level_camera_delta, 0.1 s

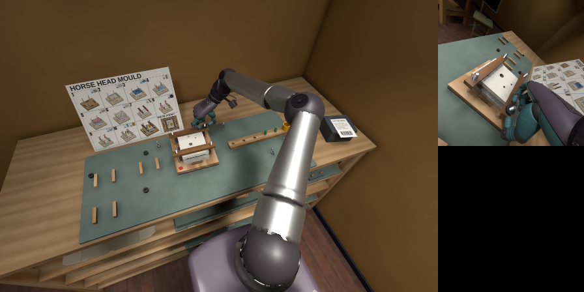R -66 649 621, -3 100 0, -91 -3 -42, 20, tips 17 22 107, 17 69 108, 6 44 67, -10 42 59, -22 40 53. Base. Camera 750, 0 78 62, 100 0 0

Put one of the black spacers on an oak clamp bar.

R500499500500500500502t500500499i500502499m500500506r500499505l501499504 B500500500
